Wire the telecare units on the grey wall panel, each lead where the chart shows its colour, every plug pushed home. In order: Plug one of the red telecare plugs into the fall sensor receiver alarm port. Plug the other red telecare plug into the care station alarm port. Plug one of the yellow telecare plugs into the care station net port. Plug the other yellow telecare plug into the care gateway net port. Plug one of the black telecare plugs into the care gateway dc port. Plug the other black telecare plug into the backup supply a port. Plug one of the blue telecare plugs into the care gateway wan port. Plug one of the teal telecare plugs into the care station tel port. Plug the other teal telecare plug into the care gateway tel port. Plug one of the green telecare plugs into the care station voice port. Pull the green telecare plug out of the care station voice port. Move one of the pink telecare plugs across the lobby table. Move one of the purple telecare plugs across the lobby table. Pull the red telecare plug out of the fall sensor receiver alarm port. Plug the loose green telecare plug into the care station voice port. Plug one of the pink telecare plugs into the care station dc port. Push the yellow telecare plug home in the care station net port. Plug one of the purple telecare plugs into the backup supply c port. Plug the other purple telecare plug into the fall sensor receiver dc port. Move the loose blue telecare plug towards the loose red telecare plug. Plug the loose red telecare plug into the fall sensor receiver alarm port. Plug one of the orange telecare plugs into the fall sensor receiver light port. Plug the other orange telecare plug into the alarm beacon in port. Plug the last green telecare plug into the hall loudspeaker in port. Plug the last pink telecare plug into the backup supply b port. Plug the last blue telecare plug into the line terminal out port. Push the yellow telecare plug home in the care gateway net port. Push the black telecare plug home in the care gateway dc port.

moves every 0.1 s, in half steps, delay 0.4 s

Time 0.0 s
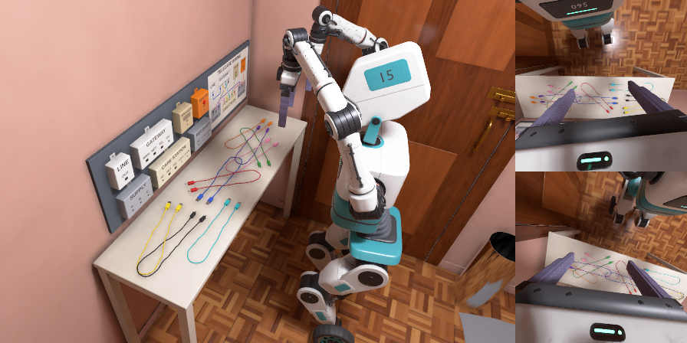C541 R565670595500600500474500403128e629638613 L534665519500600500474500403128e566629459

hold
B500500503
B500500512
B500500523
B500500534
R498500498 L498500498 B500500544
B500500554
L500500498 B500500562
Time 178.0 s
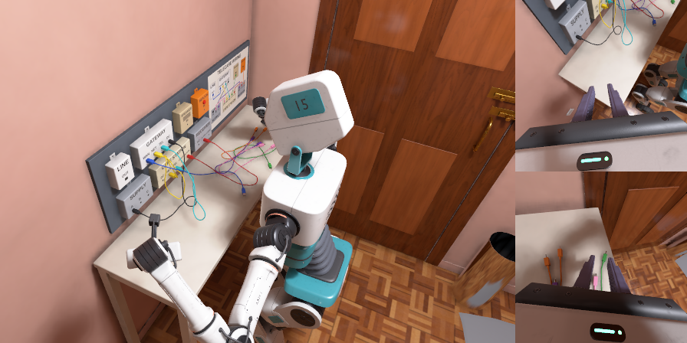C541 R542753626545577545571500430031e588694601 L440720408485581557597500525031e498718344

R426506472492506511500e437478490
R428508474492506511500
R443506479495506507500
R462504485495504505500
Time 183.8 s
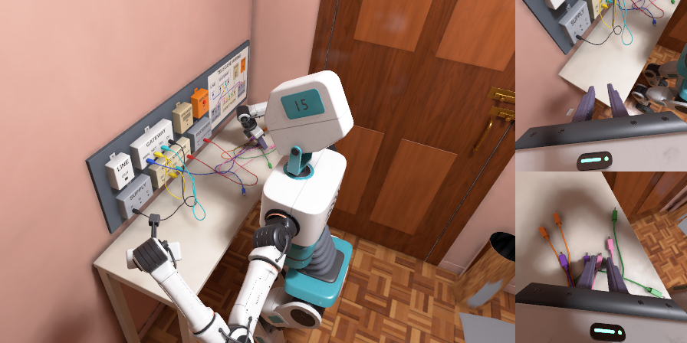C541 R523774617541587528555501417026e568695602 L440720408485581557597500525031e498718344

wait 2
R500490500
R500476502500498500500
R493466507500494500500e501480496
R483462513500486500500e497480495
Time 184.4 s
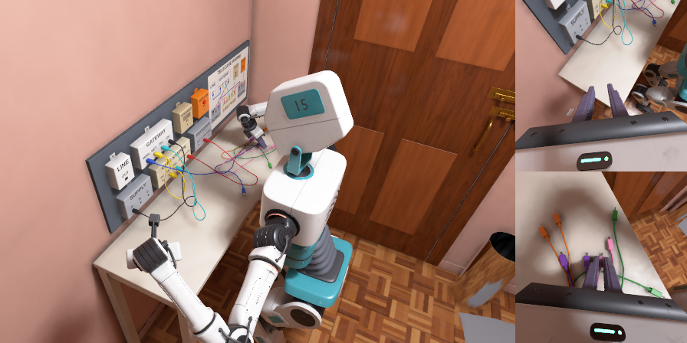C541 R523774617541587528555501417012e568695602 L440720408485581557597500525031e498718344

R469466525500476500500
R459476533500466500500
R454482536500462500500
R454484536502462500500
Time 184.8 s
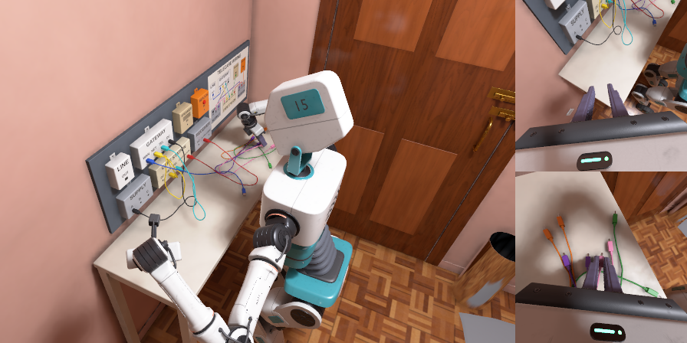C541 R522768618540587529558501419012e568692601 L440720408485581557597500525031e498718344

R455492532502462500500
R456500528502462500500
R457510522500462500500
R458518518500462502500
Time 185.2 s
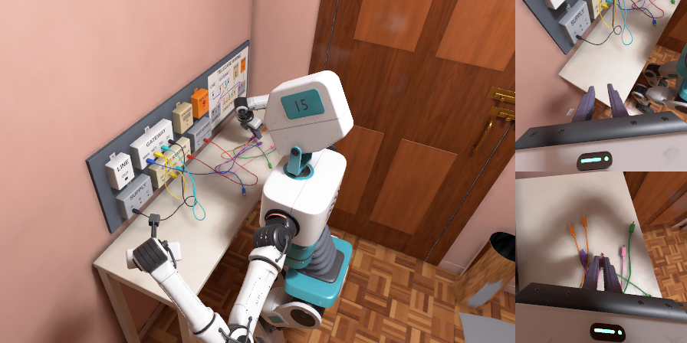C541 R513763625532587538577500436012e566690600 L440720408485581557597500525031e498718344

R458522518502462502500e503518505
R460522517500464500500
R467526514500470500500
R474528509500476502500
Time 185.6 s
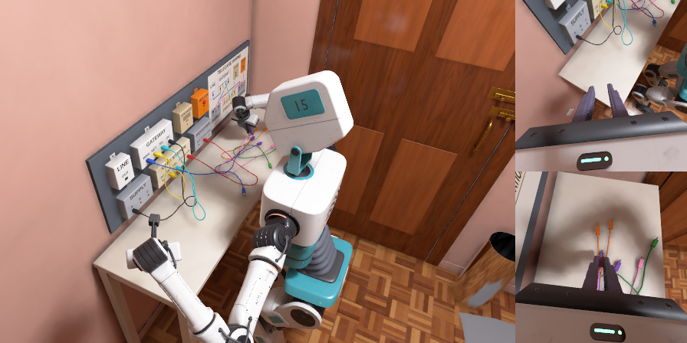C541 R504763631520587546592500461012e564691600 L440720408485581557597500525031e498718344

R487528506500486502500
R496526501500496502519
R500516500
hold
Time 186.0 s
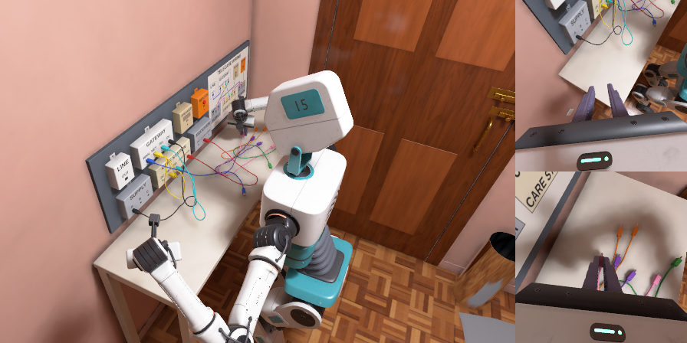C541 R496769635508586550599500485012e564694601 L440720408485581557597500525031e498718344

hold
hold
hold
hold
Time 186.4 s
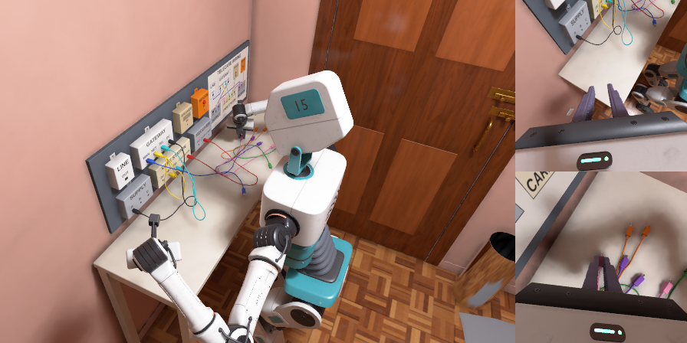C541 R494773635505587550599501489012e564695601 L440720408485581557597500525031e498718344

hold
R500486500500500498500
R500472498500502498500
R506464491500508498500
R515466485500518500500
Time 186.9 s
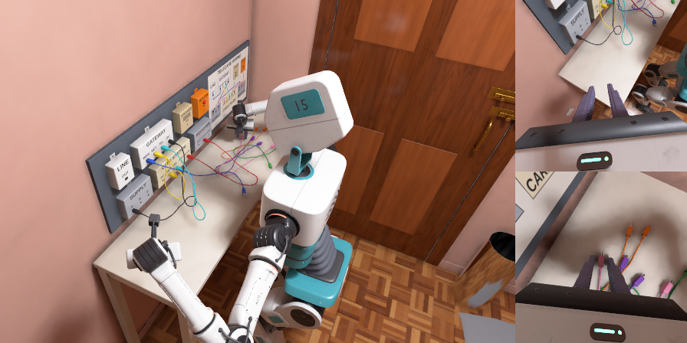C541 R495773635505587550599501489031e564695601 L440720408485581557597500525031e498718344

R521472477500528500500
R526480472500536498500
R526482468500538500500
R527484466500538500500
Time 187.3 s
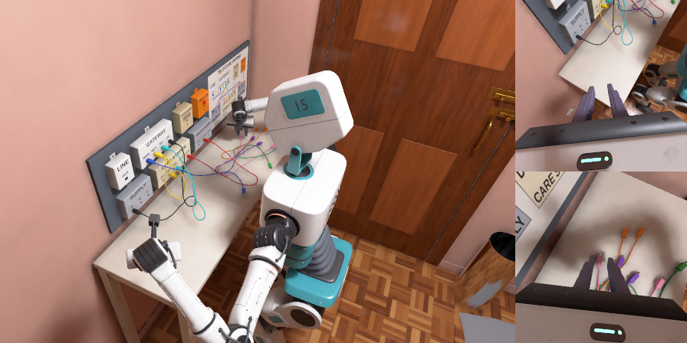C541 R496766633509586549598500482031e564693601 L440720408485581557597500525031e498718344

R529484467500538498500
R526484468500538498500e487484493
R526482468500538500500e491484494
R526482468498536500500e496492497
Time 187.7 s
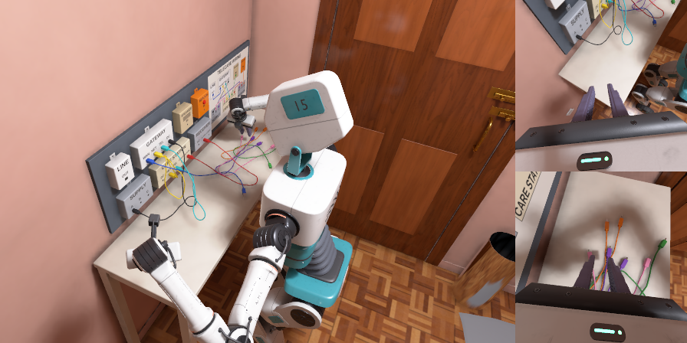C541 R501763627520586546591501459031e562692600 L440720408485581557597500525031e498718344

R521486474498530500500
R516492481500522498500
R508496489500512498500
hold
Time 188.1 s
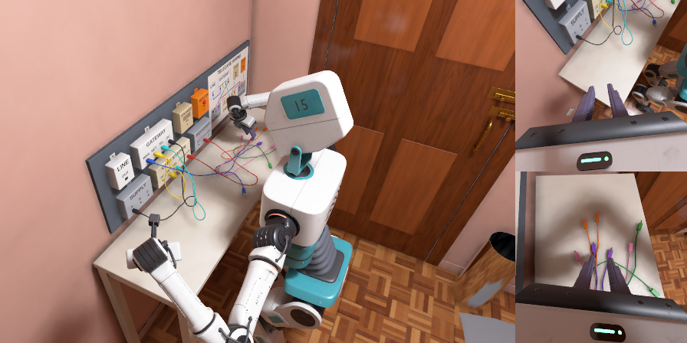C541 R508758619534587537573500432031e559689599 L440720408485581557597500525031e498718344

hold
hold
hold
R514506513500500502487
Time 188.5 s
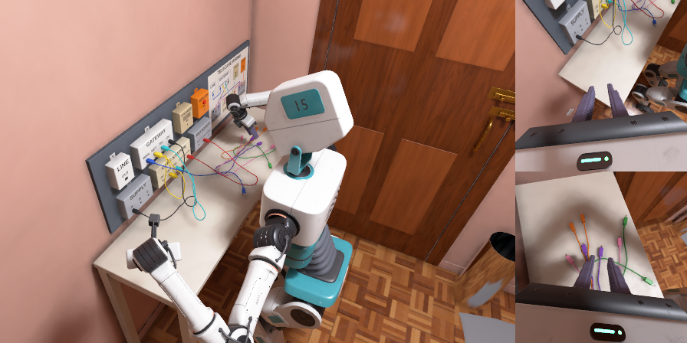C541 R510757617538586533566500425031e559689599 L440720408485581557597500525031e498718344

R530514526
R538530534500498500500
R536544533500498500500
R523556521
R507560505
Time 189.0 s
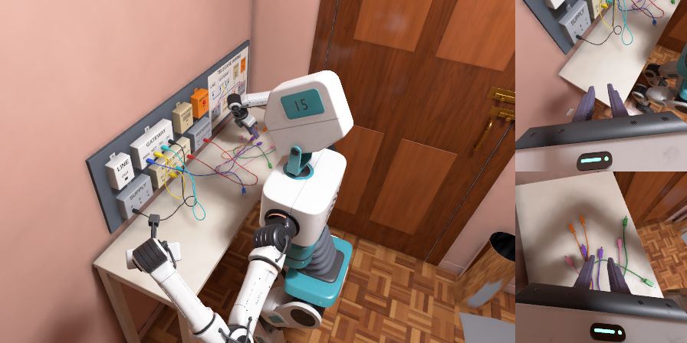C541 R513759619537587533566500425031e562690600 L440720408485581557597500525031e498718344

R500546498
R498528500
R498512500
hold
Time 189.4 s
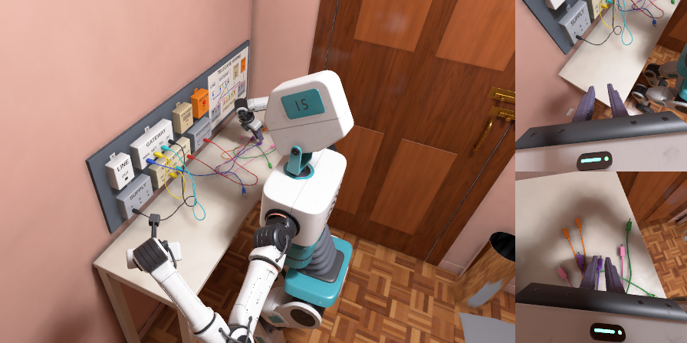C541 R518770624537587533566500425018e566695602 L440720408485581557597500525031e498718344

hold
R500500500500498500482
hold
hold
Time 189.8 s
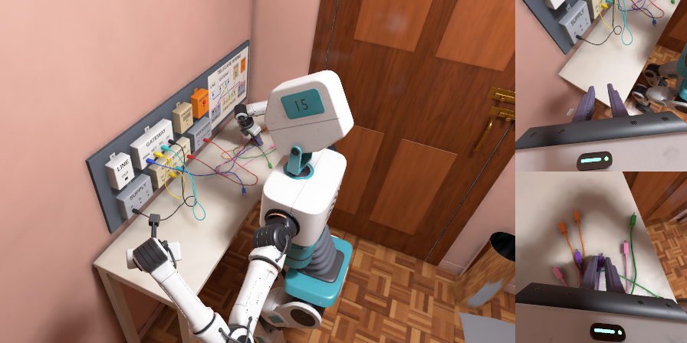C541 R518774624537587533566500425018e566696602 L440720408485581557597500525031e498718344

hold
hold
hold
hold
hold
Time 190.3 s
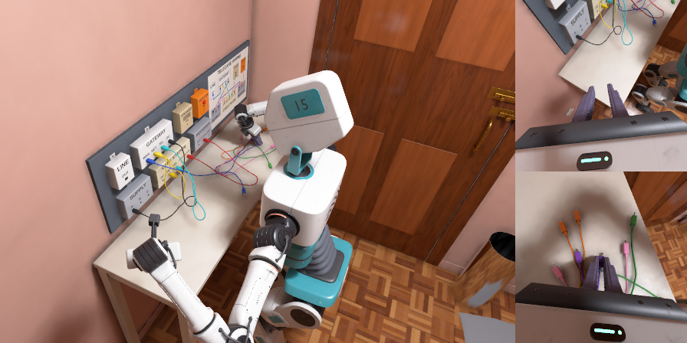C541 R518774624537587534567500426012e566696602 L440720408485581557597500525031e498718344

hold
R500488500
R502474498500502500500
R512460488500504500500
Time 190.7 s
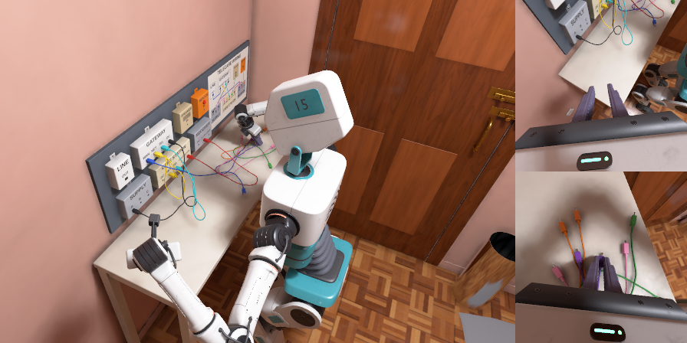C541 R518774624537587534567500426012e566696602 L440720408485581557597500525031e498718344

R525452476500508500500
R540454459500512500500e533488500
R554464443498516498500e543490500
R558480440498516498500
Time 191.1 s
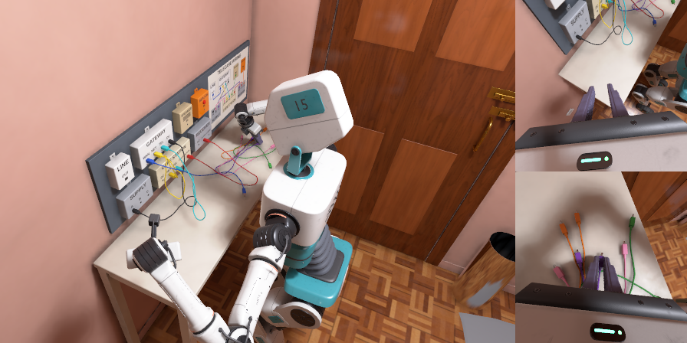C541 R518770623537587533566500425012e568695602 L440720408485581557597500525031e498718344

R554496439498516498500
R548520442498512498500
R541538447500510498500
R530548459498508500500
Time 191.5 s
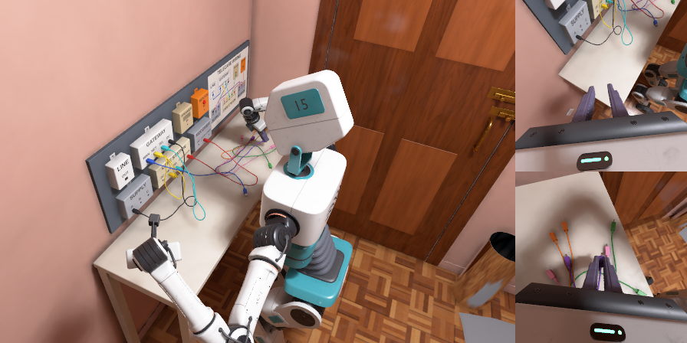C541 R528761613539587530559501419012e577694602 L440721408485581557597500525031e498718344

R520546471498504500500
R511538484
R503526494500502500519
R500514500
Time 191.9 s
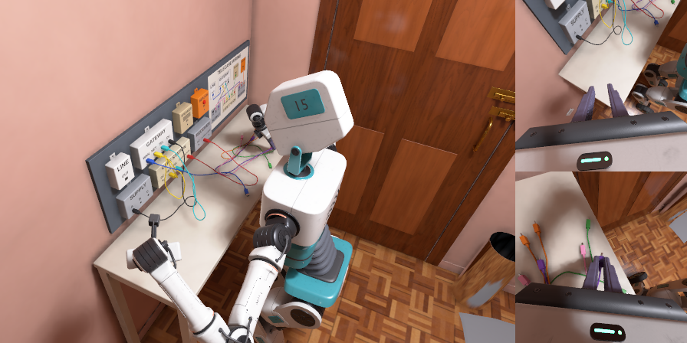C541 R537765602542586527553501415012e581697602 L440720408485581557597500525031e498718344

hold
hold
hold
hold
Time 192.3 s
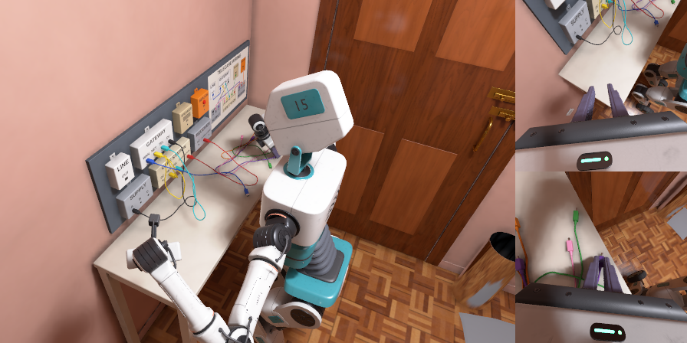C541 R540774598543586526551500414012e581699602 L440720408485581557597500525031e498718344

hold
hold
hold
hold
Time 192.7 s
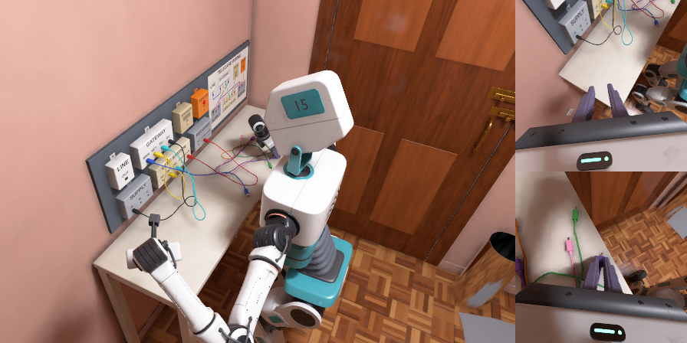C541 R540774598543587525551500414020e581700602 L440720408485581557597500525031e498718344

R500490500
R500476500500498500500
R496462499500494500500
R490456498500490498500e496482499
R482458499501482496500e484478499
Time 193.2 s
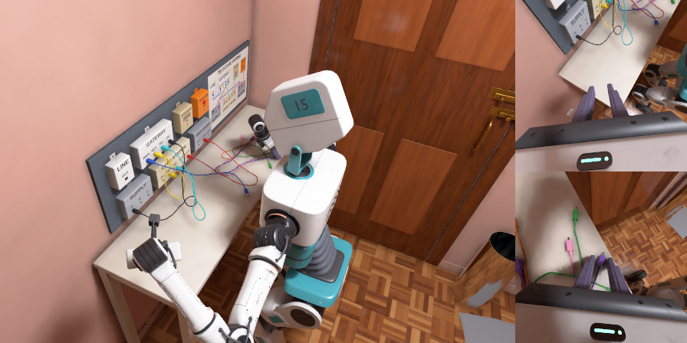C541 R540773598543587525551500414031e581699602 L440720408485581557597500525031e498718344

R474466499503472496500e476476497
R470472498503466496500
R466474498503464496500
R466474498505464497500
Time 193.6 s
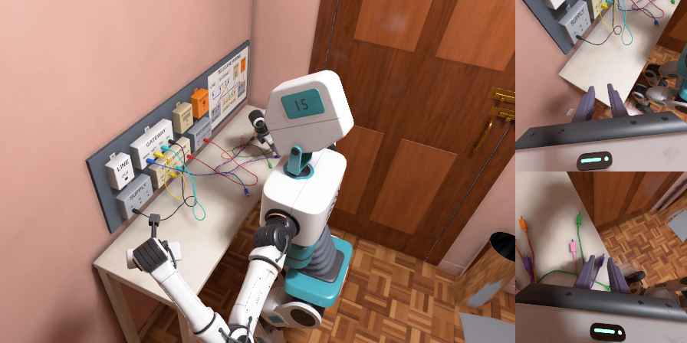C541 R538765598542586528556500417031e580696602 L440720408485581557597500525031e498718344

R466474496505464497500
R464474495505464497500
R464474497505464497500
R466476498504464499500
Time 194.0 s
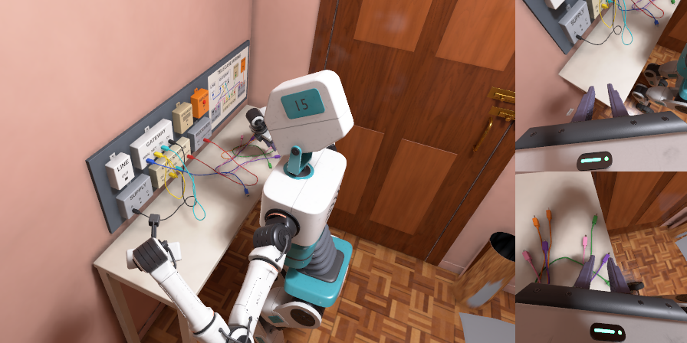C541 R532759598536585539573500432031e576693602 L440720408485581557597500525031e498718344

R466476496504462499500
R466476496504462499500e495482493
R464474495506464499500
R462478495506464499500
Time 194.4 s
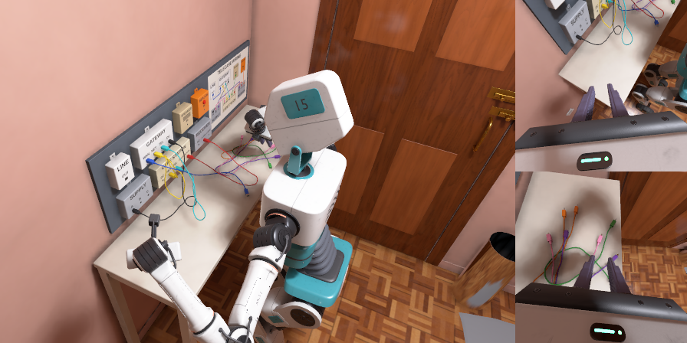C541 R523753597524582552591500458031e571689601 L440720408485581557597500525031e498718344

R458482494504464501500
R452488493504464501500
R451492491506462501500
R449494488506462501500
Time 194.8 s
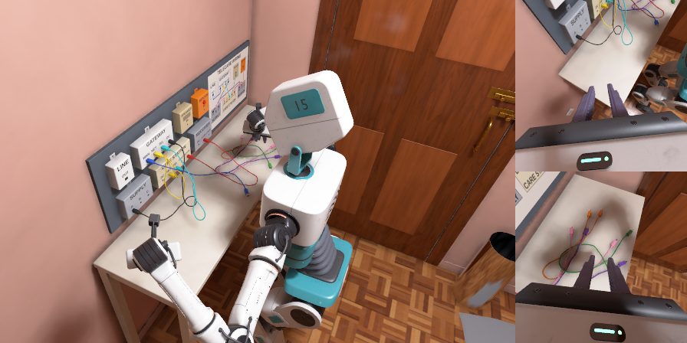C541 R516747596509579560599500485031e570685600 L440720408485581557597500525031e498718344

R449494488504464501500
R447496490504464501500
R447496490506462503500e504498499
R449494488505462505500
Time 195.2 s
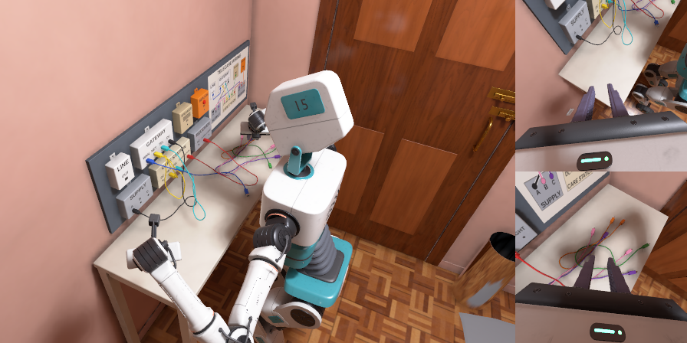C541 R505745594491577563599500514031e569685599 L440720408485581557597500525031e498718344

R449494488504464503500
R449496490504464503500
R447496488503462505500
R449494488503462505500
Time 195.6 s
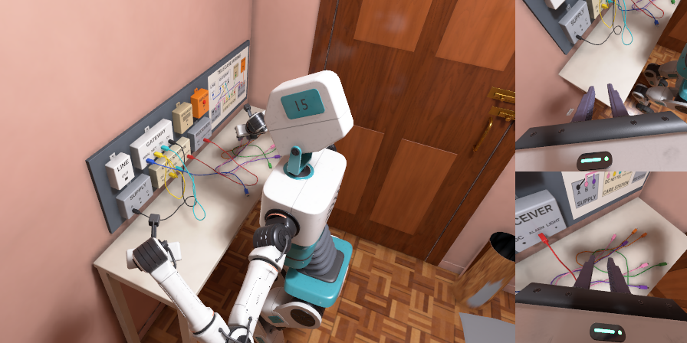C541 R494744592473574561591500541031e569684599 L440720408485581557597500525031e498718344

R449494488503464505500
R449494488503464505500
R451494489503462505500e522512504
R453494489503464507500e520508502
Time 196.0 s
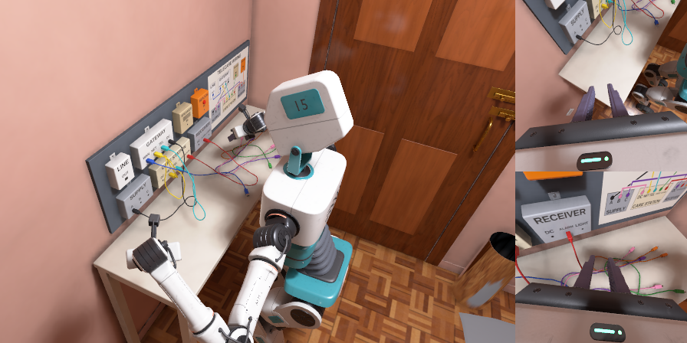C541 R482743589455572553576500565031e572687600 L440720408485581557597500525031e498718344

R455494489503468507500
R467496492501476504500
R476500496500484502500
R468512506500492502500
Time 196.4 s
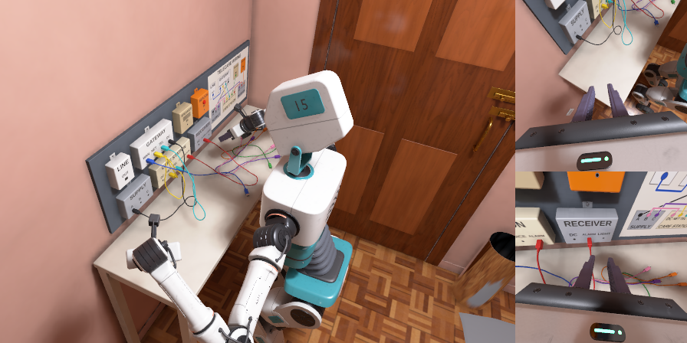C541 R471741587440569540555500583031e575689601 L440720408485581557597500525031e498718344

R456524516
R454532520
R460532519
R477520512
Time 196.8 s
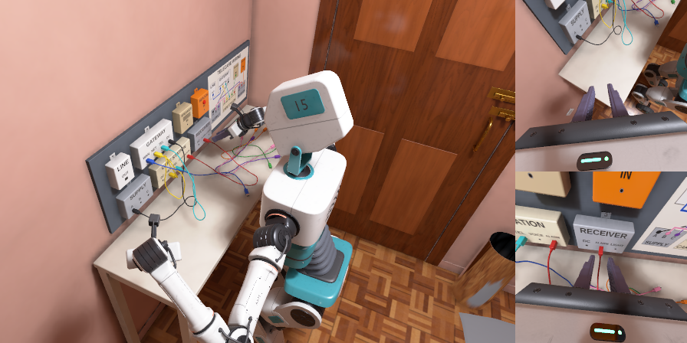C541 R465741585433567531542500591031e576690601 L440720408485581557597500525031e498718344

R493506503
hold
hold
R500500500500500500469
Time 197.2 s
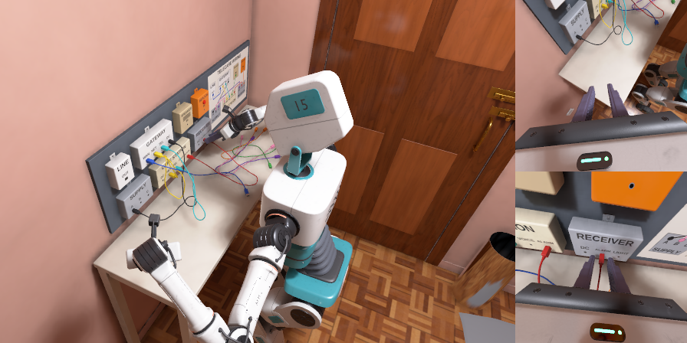C541 R455747589432567530541500591031e568691601 L440720408485581557597500525031e498718344

hold
hold
hold
hold
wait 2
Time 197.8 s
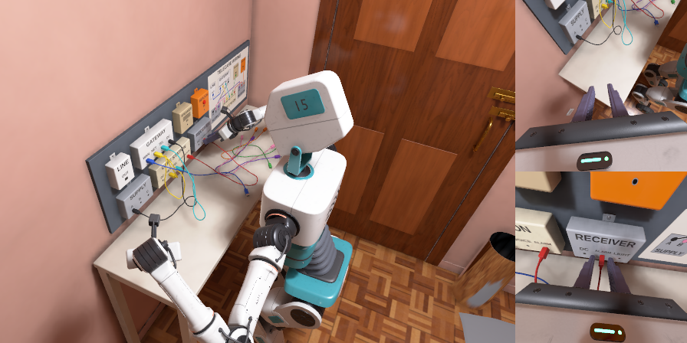C541 R454748589432567530541501591031e567692601 L440720408485581557597500525031e498718344

R502500498
R505500497
R511498494
R518498489
R534498484e522496500
R545494480
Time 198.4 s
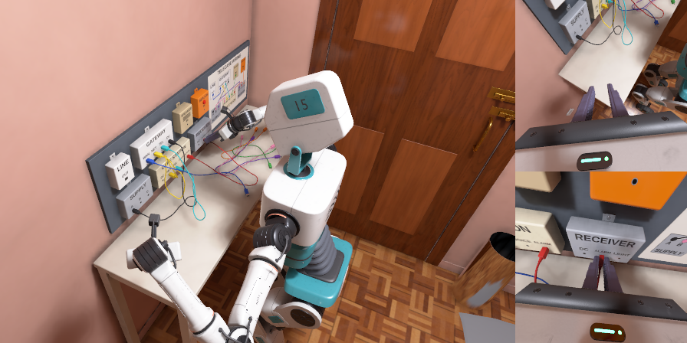C541 R454748590432567530541500591012e568692601 L440720408485581557597500525031e498718344

R547484478500496500500
R550476475500492498500
R555458470500486498500
R557440466500480500500
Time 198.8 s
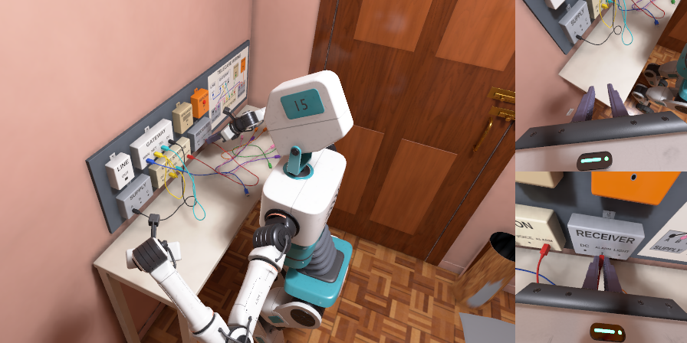C541 R459747587432566530541500591012e573692601 L440720408485581557597500525031e498718344

R558434464498476500500
R556434464498474500500
R548444462500470500500
R540456461500468498500
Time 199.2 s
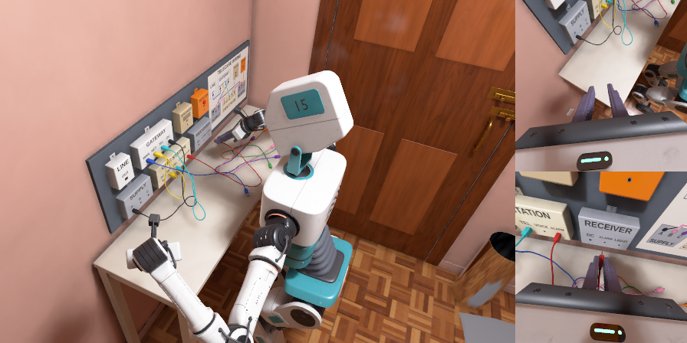C541 R471740581430567525533500594012e586695601 L440720408485581557597500525031e498718344

R532468459500466498500
R527476456500462500500
R525478456500460500500
R524480458498462500500
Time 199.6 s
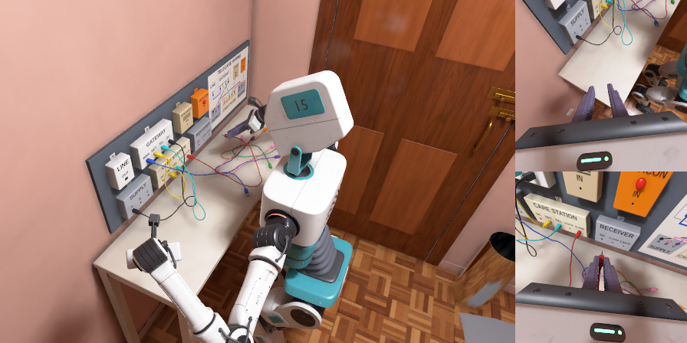C541 R483727573426566509513500599012e598701599 L440720408485581557597500525031e498718344

R524480458498462500500
R525480456500462500500
R521488455500462500500
R515498452500462500500
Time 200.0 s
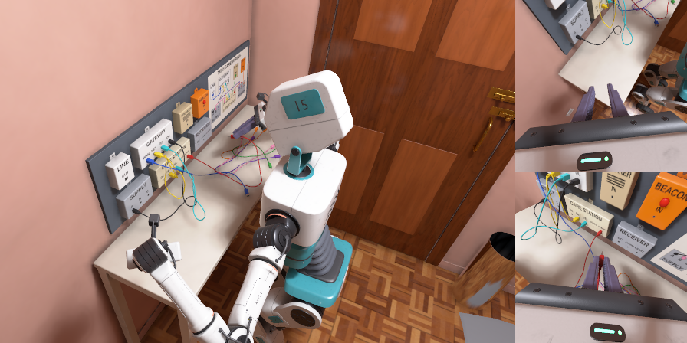C541 R489721563426567489485500599012e603705598 L440720408485581557597500525031e498718344

R508514447500462500500
R503524443500462500500
R499528443500462500500
R499530443498462500500e474476507
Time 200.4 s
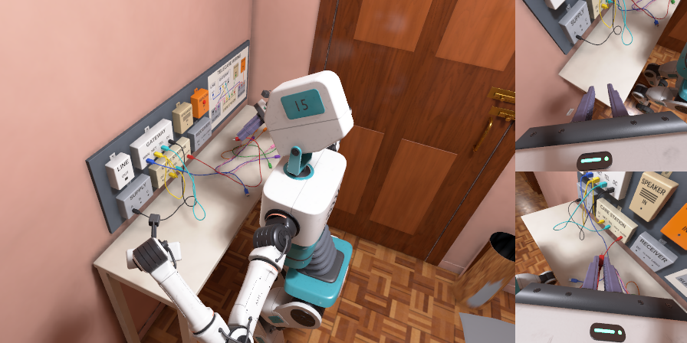C541 R493718555432567470460500592012e603705598 L440720408485581557597500525031e498718344

R501532441498462500500e466468506
R501530443500462502500e460472507
R499534443500464500500
R497538442500468500500
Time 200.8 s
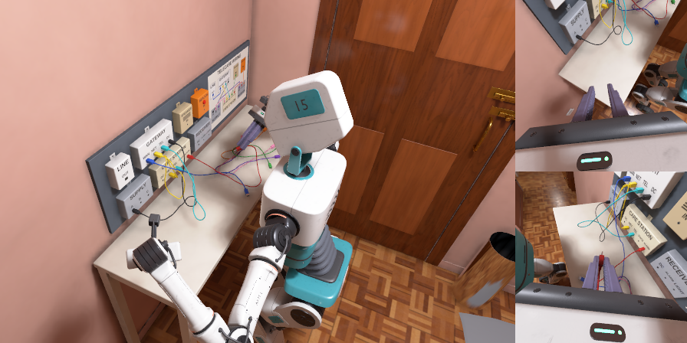C541 R494722543443567452435500576012e599702599 L440720408485581557597500525031e498718344

R490552443500472500500
R486566444500476502500
R482574444500480502500
R480576443500482500500
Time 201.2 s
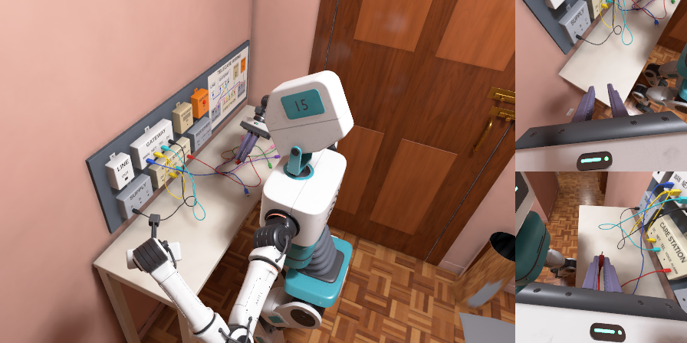C541 R494730530460567437416500555012e590696601 L440721408485581557597500525031e498718344

R480576445500484500500e416500494
R479574447500488500500
R480572454502494502500
R481568462502498502500
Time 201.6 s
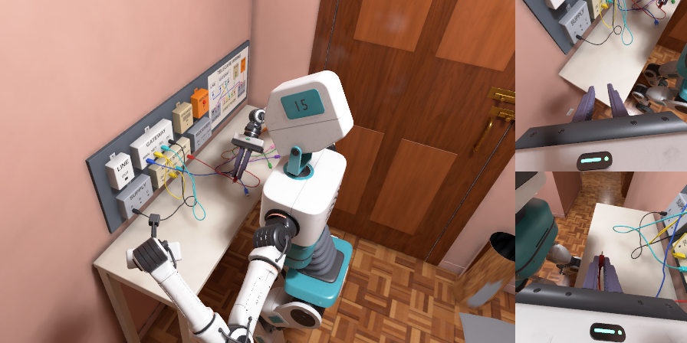C541 R491745515474567430406500535012e569693602 L440720408485581557597500525031e498718344

R485562473
R491554482
R495538493
R498522500
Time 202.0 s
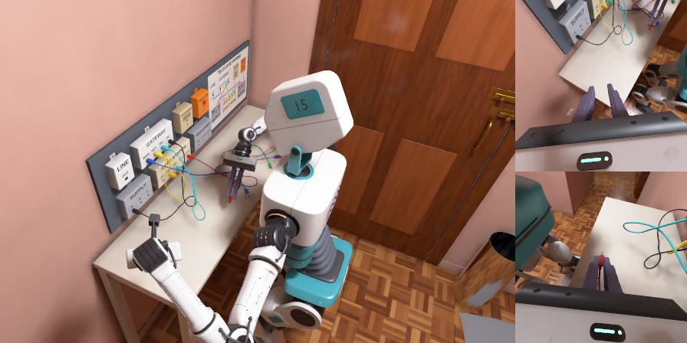C541 R486762504480567428404500527012e553696599 L440720408485581557597500525031e498718344

R500512500
hold
hold
hold
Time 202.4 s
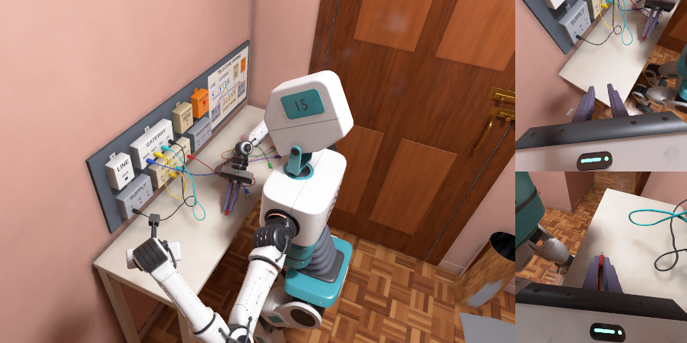C541 R484772500479567428404500527012e548700598 L440720408485581557597500525031e498718344

R500498500500500500519
hold
R500488500500504498500
R500478502500508498500e508472500
R500466508502516498500e518454499
R501458518504524499500e531440498
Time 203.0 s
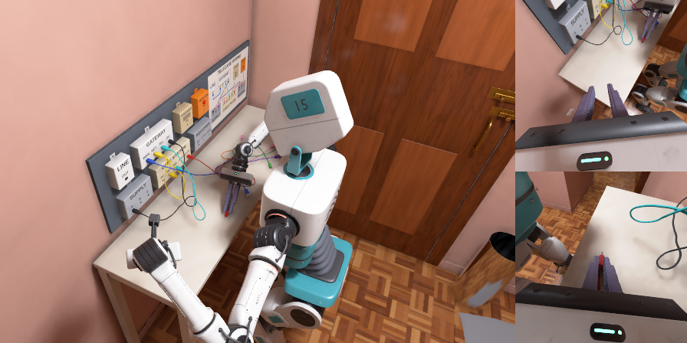C541 R484773500479567429404500528012e548700598 L440720408485581557597500525031e498718344

R500464533509528496500e536434495
R502472543512532492500e540442493
R502476551514532492500e545454496
R502480555514534490500e543472500
